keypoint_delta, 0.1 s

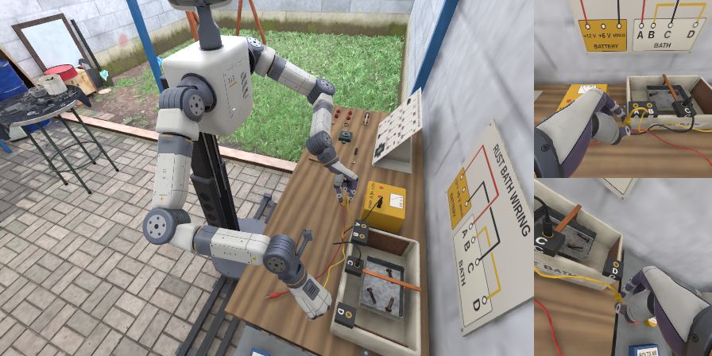R 92 742 250, 0 100 1, 78 1 -63, 2, tips 15 35 124, 16 60 125, 6 45 62, -10 43 56, -22 42 51. L 242 686 586, -8 83 -56, -99 -3 10, 2, tips 15 -34 124, 16 -58 126, 7 -45 64, -10 -43 57, -22 -42 51. Base. Camera 891, -4 69 72, 100 5 0

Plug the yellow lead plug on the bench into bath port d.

R489476476527496529520497535t501508497i501492498m500500500r500499501l500500500 L496502494504494492495494493t502490497i501510497m500500500r500500500l500500500 B500500500
